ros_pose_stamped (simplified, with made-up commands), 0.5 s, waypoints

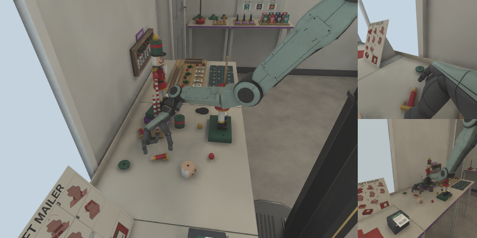R 616 -8 45, -23 57 -79, 93 37 0, 61, tips 19 2 149, 19 111 150, 8 52 89, -13 49 80. Base. Camera 359 652 739, 18 -77 -61, -98 -21 -3
pose: {position: {x: 0.6156, y: -0.0077, z: 0.0451}, orientation: {x: -0.530, y: -0.783, z: -0.182, w: 0.270}}
gripper: {position: 0.0607}
thumb: {thumb_x: 0.0190, thumb_y: 0.0016, thumb_z: 0.1488}
index: {index_x: 0.0192, index_y: 0.1106, index_z: 0.1497}
middle: {middle_x: 0.0083, middle_y: 0.0522, middle_z: 0.0893}
ring: {ring_x: -0.0134, ring_y: 0.0489, ring_z: 0.0795}
base: {forward: 0.0000, left: 0.0000, turn_left: 0.000}

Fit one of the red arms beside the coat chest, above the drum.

pose: {position: {x: 0.6096, y: 0.0084, z: 0.0166}, orientation: {x: -0.542, y: -0.775, z: -0.188, w: 0.265}}
gripper: {position: 0.0601}
thumb: {thumb_x: 0.0189, thumb_y: 0.0021, thumb_z: 0.1480}
middle: {middle_x: 0.0083, middle_y: 0.0521, middle_z: 0.0894}
ring: {ring_x: -0.0134, ring_y: 0.0489, ring_z: 0.0796}
base: {forward: -0.0001, left: 0.0000, turn_left: 0.000}
